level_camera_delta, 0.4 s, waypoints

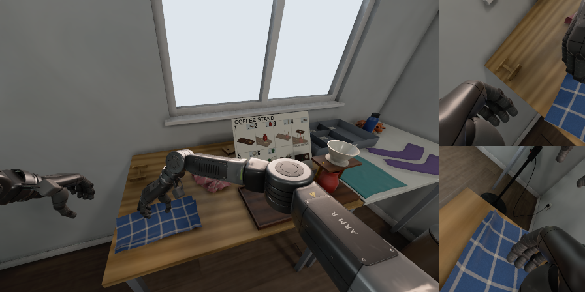R -207 512 349, 1 100 0, -96 1 -28, 45, tips 15 17 124, 21 77 125, 4 76 125, -12 77 122, -28 78 109. L -390 402 296, 0 100 0, -6 0 -100, 44, tips 15 -17 124, 21 -77 126, 4 -76 126, -12 -77 122, -27 -79 109. Base. Camera 1353, 1 55 83, 100 -1 0

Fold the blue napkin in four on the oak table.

R497520502500494500494t500502500i500499500m500498500r500498500l501499500 L500500500500500500501t500500500m500500500l500500500 B500500500
